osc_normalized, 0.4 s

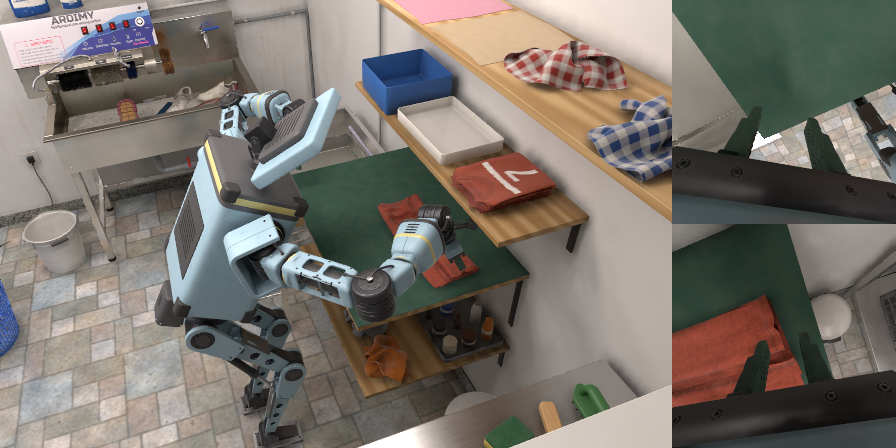R 597 -340 973, 42 -1 -91, -7 -100 -3, 35. L 317 332 982, 1 0 -100, -64 -77 -1, 50. Base. Camera -57 -1349 2092, 22 74 -64, 95 -32 -5

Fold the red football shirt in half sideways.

[-0.002, 0.006, -0.035, 0.010, 0.043, 0.042, 0.32, 0.000, 0.000, 0.000, 0.000, 0.000, 0.000, 0.09, 0.000, 0.000, 0.000]
